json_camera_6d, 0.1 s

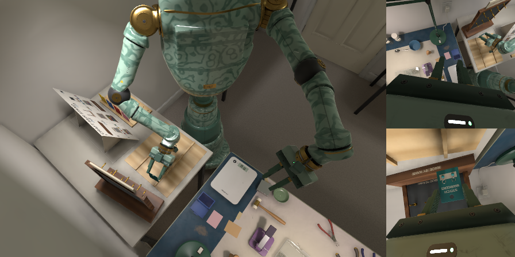R -185 218 1078, -41 90 15, 86 44 -25, 55. L 234 161 684, -55 58 60, -35 -81 47, 30. Base. Camera 1156, 0 -50 -87
{"right": {"position": [-0.185, 0.218, 1.078], "rotation": [0.291, -0.029, 0.956, 0.864, 0.437, -0.250], "gripper": 0.055}, "left": {"position": [0.234, 0.161, 0.684], "rotation": [-0.761, -0.050, -0.647, -0.347, -0.811, 0.472], "gripper": 0.030}, "base": [0.000, 0.000, 0.000]}

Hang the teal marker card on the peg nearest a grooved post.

{"right": {"position": [-0.185, 0.243, 1.070], "rotation": [0.286, -0.031, 0.958, 0.869, 0.430, -0.246], "gripper": 0.053}, "left": {"position": [0.235, 0.161, 0.684], "rotation": [-0.761, -0.050, -0.647, -0.347, -0.811, 0.471], "gripper": 0.030}, "base": [0.000, 0.000, 0.000]}
